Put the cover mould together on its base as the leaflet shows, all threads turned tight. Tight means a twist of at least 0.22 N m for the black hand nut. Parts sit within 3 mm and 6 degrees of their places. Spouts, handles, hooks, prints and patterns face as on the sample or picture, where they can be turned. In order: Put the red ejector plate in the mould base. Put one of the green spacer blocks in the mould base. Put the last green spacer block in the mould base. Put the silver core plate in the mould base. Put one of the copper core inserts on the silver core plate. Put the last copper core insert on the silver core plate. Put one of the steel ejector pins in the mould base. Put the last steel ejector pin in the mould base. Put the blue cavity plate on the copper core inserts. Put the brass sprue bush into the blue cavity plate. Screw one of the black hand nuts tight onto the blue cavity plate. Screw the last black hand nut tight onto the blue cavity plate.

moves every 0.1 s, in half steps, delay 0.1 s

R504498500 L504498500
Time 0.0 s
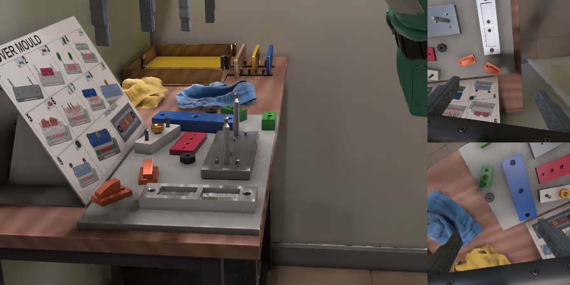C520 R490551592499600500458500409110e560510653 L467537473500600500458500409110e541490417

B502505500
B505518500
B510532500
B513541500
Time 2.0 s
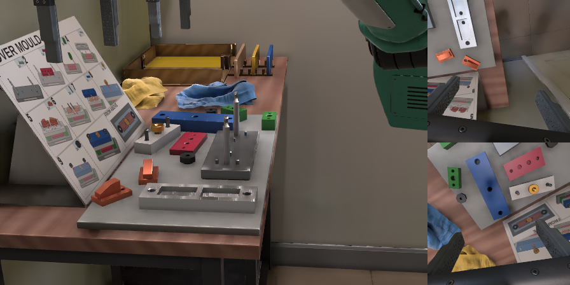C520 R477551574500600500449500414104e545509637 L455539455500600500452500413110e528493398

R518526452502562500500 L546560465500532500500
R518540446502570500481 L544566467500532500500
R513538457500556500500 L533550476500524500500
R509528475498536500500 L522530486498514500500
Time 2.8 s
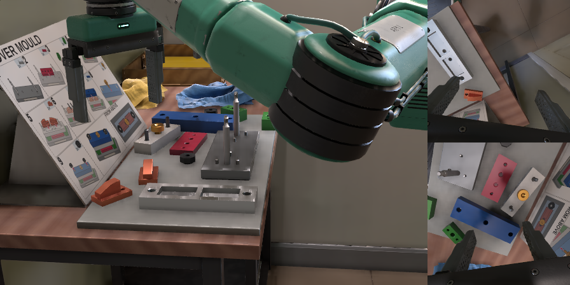C520 R481563559500600501407500464068e541511631 L467557447499600500426500433110e529536386

R508522481500522500495 L516522488500508498500e513524495
R511534477500530500500 L519524488500512500500e521518490
R514550469500544500500 L526530485498518500500e525528489
R514562463500550500500 L528534481498520500500e529532489
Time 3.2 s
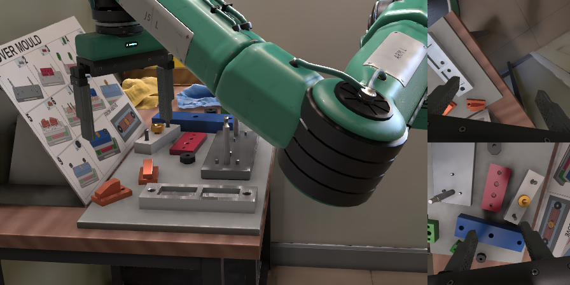C520 R482571554500600501401500486063e540512628 L471563443500600500420500439110e531547386

R512570463500548500500 L522526484500514500500e525524493
R512580467500542500500 L515518492500508500500e517516496
R508576479500530500500 L508510499
R507564491500516500500 L504502500500502500500
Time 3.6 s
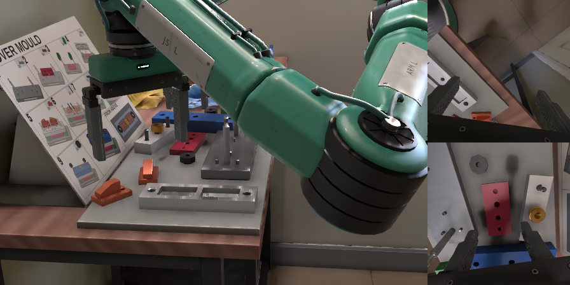C520 R484587546501600501402500519063e536518623 L474569440500600500415500447110e537553384

R504544496500506502500
R504526498
R504510500
R502502500
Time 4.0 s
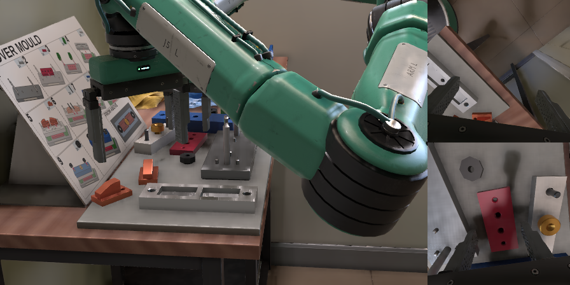C520 R484596545500600501403500524063e535524622 L474569440500600500415500448110e537554384

hold
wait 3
R504496502
R506496503 L504496502
hold
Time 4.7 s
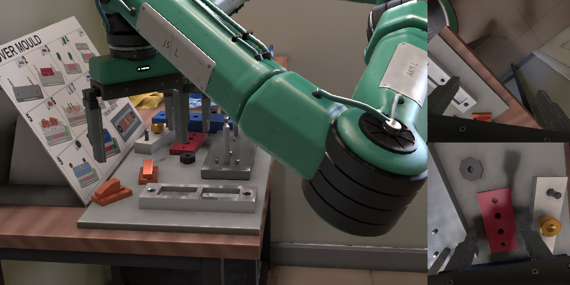C520 R484596545500600501403500524063e535524622 L474569440500600500415500448110e537554384

hold
L504498500
hold
R502504500
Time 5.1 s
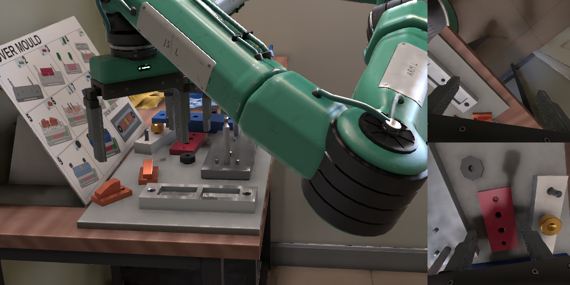C520 R485596546500600501403500524063e535524622 L475569440500600500415500448110e537554384

R498520500
R496532500498500500500
R500534500
R502528500
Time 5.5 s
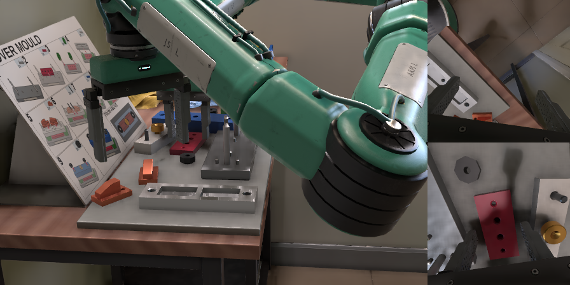C520 R484601545500600500403500524063e534526621 L475569440500600500415500448110e537554384

R502514500
hold
hold
R504498500500502500460
R504498502500502500460
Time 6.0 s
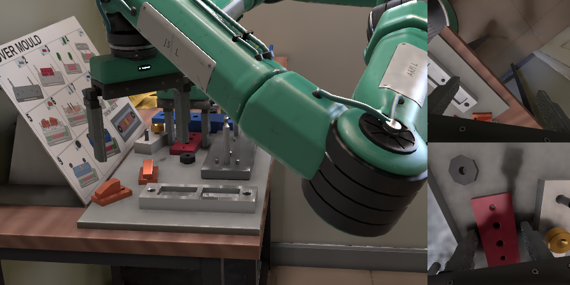C520 R484604545500600500403500524063e534529621 L475569440500600500415500448110e537554384

R502498502500500500460
R502498500500500500490
R502496500500500502490
R502490500500500502490
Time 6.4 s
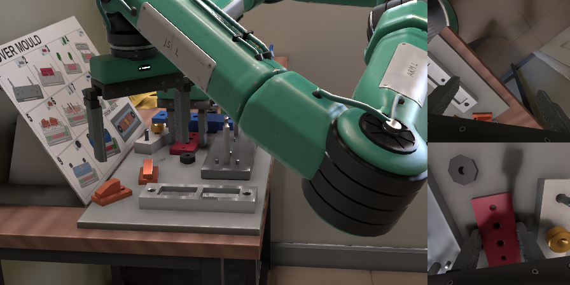C520 R484604545500600500403500525050e534529621 L475569440500600500415500448110e537554384

R502484500500500500500
R504476500
R504472502
R502472502
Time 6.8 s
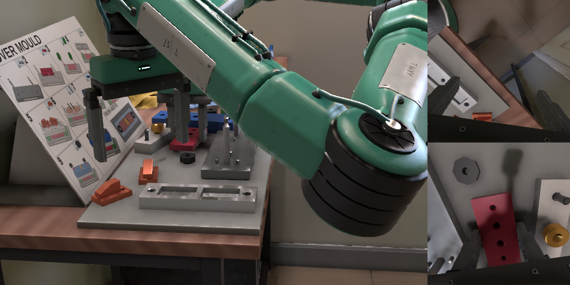C520 R484601545500600500403500525050e534527621 L475569440500600500415500448110e537554384

R502478500
hold
hold
hold
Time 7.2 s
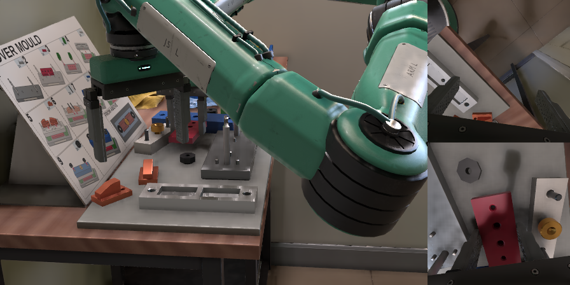C520 R484598545500600500403500525050e535525622 L475569440500600500415500448110e537554384

hold
R502484502
R504470500
R506448499
R513430493500498500500
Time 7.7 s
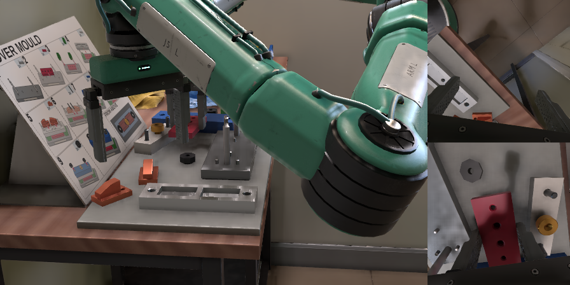C520 R484594545500600500403500525050e535524622 L475569440500600500415500448110e537554384

R529420479500496500500
R546422465500494500500
R560434451500492500500
R569452446500490500500
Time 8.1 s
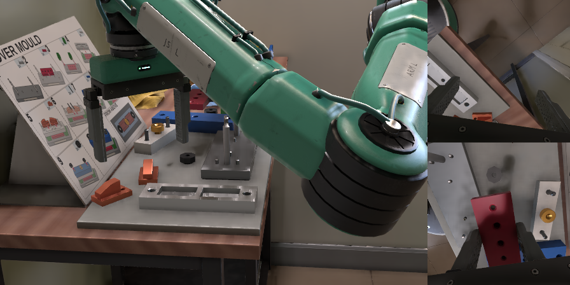C520 R491577539500600500402500521050e536515621 L475569440500600500415500448110e537554384

R569480448500490500500e497478471
R560506455500492500500
R542530469
R524546485498498500500
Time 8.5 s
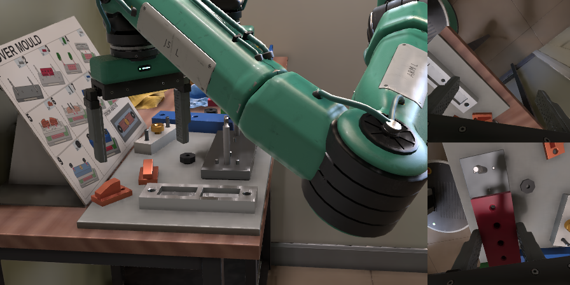C520 R505575528499600500401499515050e536510616 L475569440500600500415500448110e537554384

R511556495
R504560498
R504558500
R504552500
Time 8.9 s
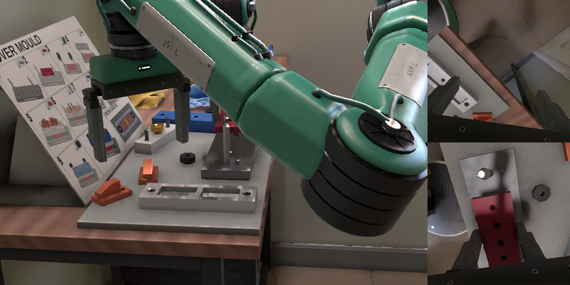C520 R506588527500600499401500514050e534516614 L475569440500600500415500448110e537554384

R502536500
R502522502
hold
hold
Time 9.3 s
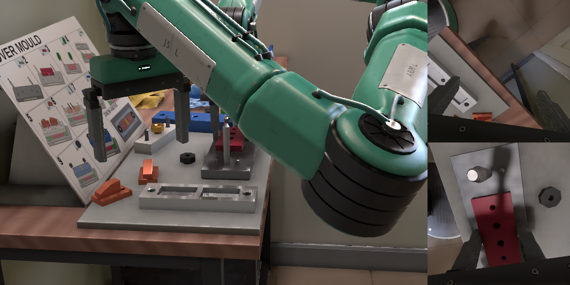C520 R506596527500600500401500514050e533521614 L475569440500600500415500448110e537554384

hold
R502504500
R502512498
R502516498
R502514500
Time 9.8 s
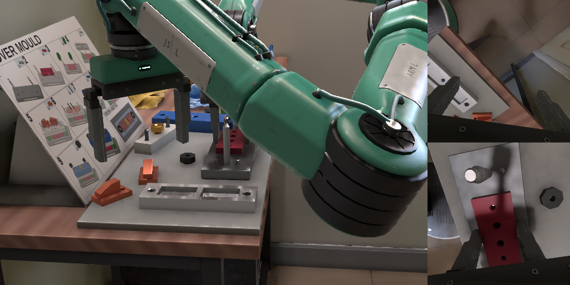C520 R506598527500600500401500514050e533522614 L475569440500600500415500448110e537554384

hold
R504502502
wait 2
R504500502
R504498500500500500513
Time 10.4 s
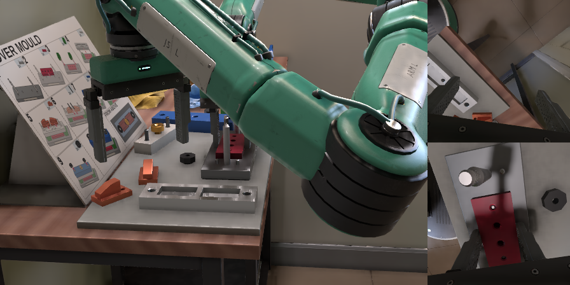C520 R506599526500600499401500514050e532523613 L475569440500600500415500448110e537554384

hold
R502498500
hold
hold
hold
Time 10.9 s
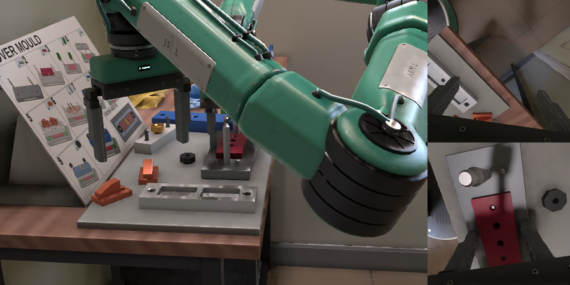C520 R506599526500600499401500514063e532523613 L475569440500600500415500448110e537554384

R504486502
R504470502
R502450502
R501432506500498500500
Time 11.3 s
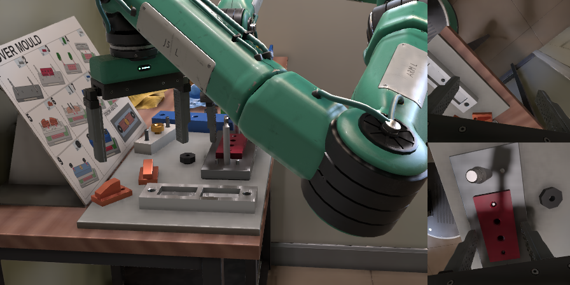C520 R506595527500600499401500514063e533522614 L475569440500600500415500448110e537554384

R503422523500490500500
R505422543500482500500
R505432563500474500500
R505448579500466500500e531478564
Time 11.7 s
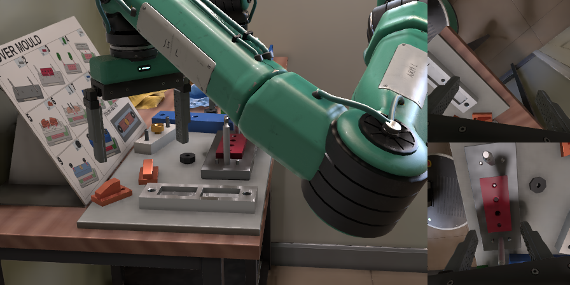C520 R506579533500600499400500505063e536514619 L475569440500600500415500448110e537554384

R506472585500462500500
R506492585500464500483
R506510585500464500500
R506522585500464500500
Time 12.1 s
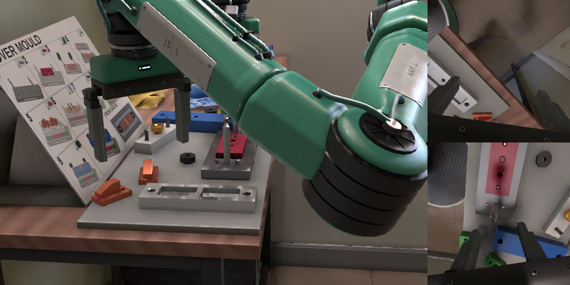C520 R507574551500600499403499477046e543512635 L475569440500600500415500448110e537554384

R506534585500464500500
R506544585502462500500
R506546585502462502500
R506546585500464502500e544526555
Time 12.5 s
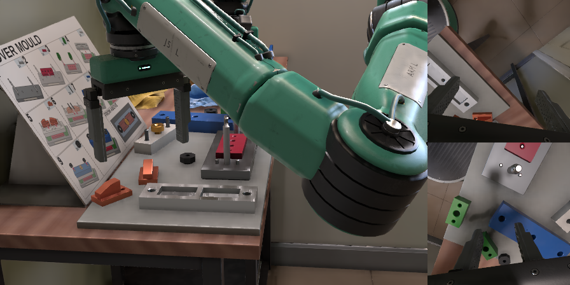C520 R508583570499600500413499450046e552519650 L475569440500600500415500448110e537554384

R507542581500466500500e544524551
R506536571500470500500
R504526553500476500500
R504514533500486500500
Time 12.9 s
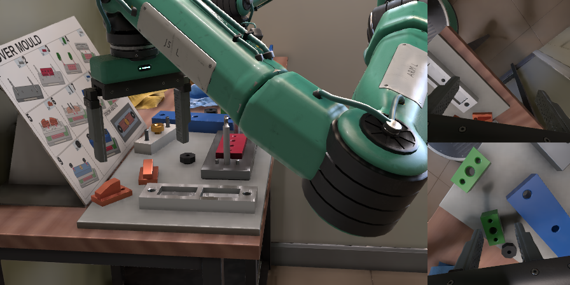C520 R509592587499600499428499431046e562525662 L475569440500600500415500448110e537554384

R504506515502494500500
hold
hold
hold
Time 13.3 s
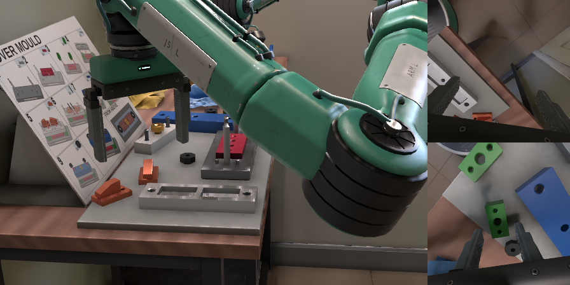C520 R509593590499600500431500427046e564526664 L475569440500600500415500448110e537554384

hold
R513498493
R524498485500498500500
R528498481500496500500
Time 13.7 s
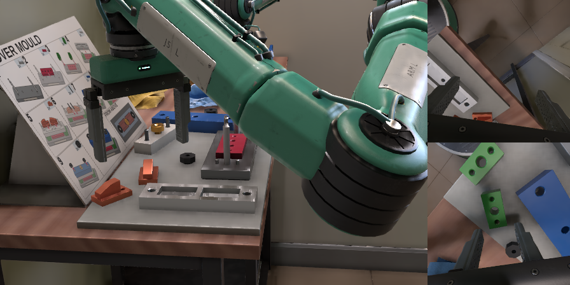C520 R510593589499600500431500427046e564526664 L475569440500600500415500448110e537554384

R526498481
R515498490
hold
hold
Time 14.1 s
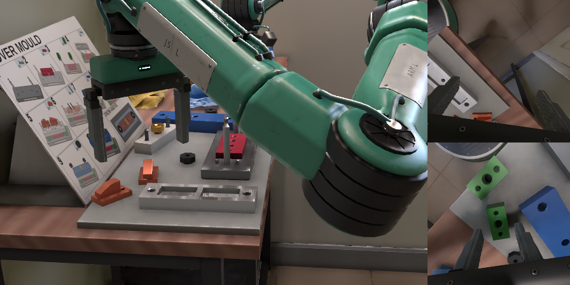C520 R514593585499600500432500426046e563526664 L475569440500600500415500448110e537554384

R504518500498498502500
R506534499
R504538500
R502532500
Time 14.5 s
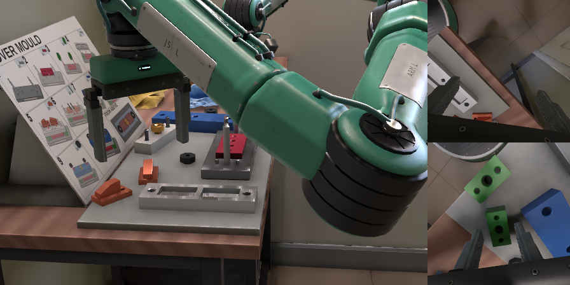C520 R515598585499600499433499426046e564529664 L475569440500600500415500448110e537554384

R502518500
hold
hold
R504500500500500500460
R502500500500500500460
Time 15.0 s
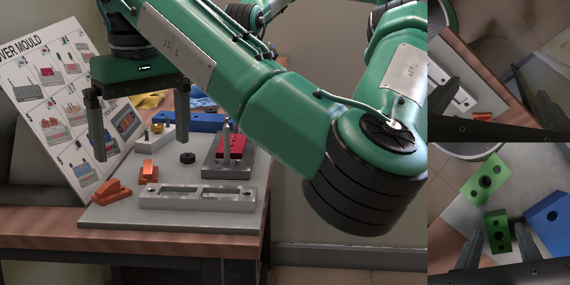C520 R514602585499600499433499426046e563531664 L475569440500600500415500448110e537554384

R502498500500500500460
R502498502500500500490
R502496502500500500490
R504492500500500500490
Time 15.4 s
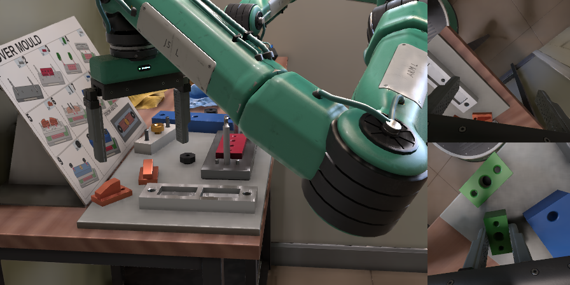C520 R514602585499600499433499426029e563531664 L475569440500600500415500448110e537554384

R502488500
R502480500
R502474500e500480498
R502472500
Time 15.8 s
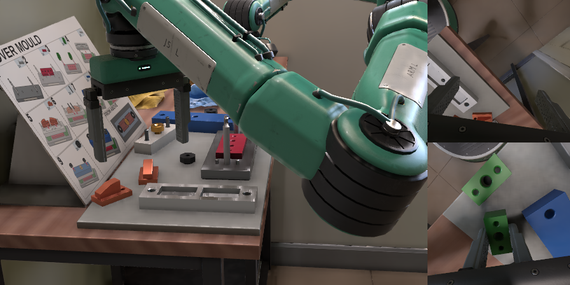C520 R514599585499600499433499426029e563530664 L475569440500600500415500448110e537554384

R504476500
hold
R502494502
hold
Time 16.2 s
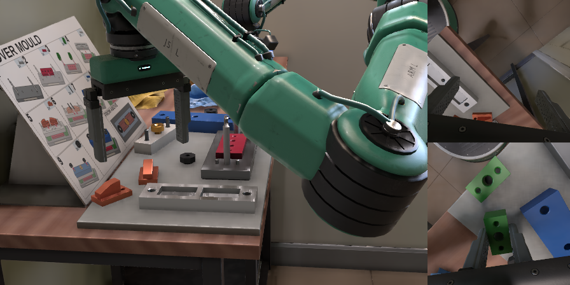C520 R515595585499600499433499426029e564527664 L475569440500600500415500448110e537554384

R502498500
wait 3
R502500500
hold
hold
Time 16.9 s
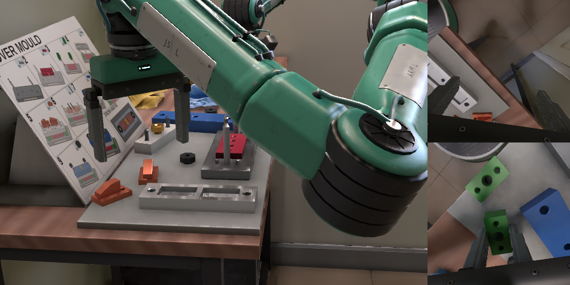C520 R514595585499600499433499426029e563527664 L475569440500600500415500448110e537554384

hold
R503488492500496500500
R500476482500492500500
R496460463500484500500
R494446447500476502500
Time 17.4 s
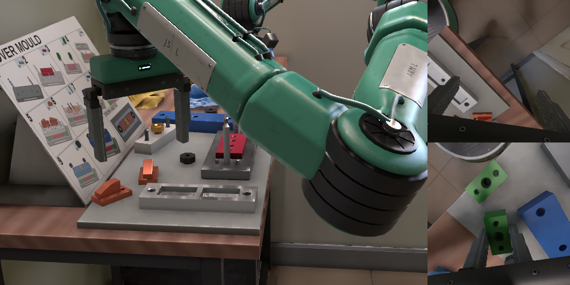C520 R514593583499600500435499424029e562526662 L475569440500600500415500448110e537554384

R493434435500472502500
R492430427500468500500
R491432422500466500500
R493440423500466500500
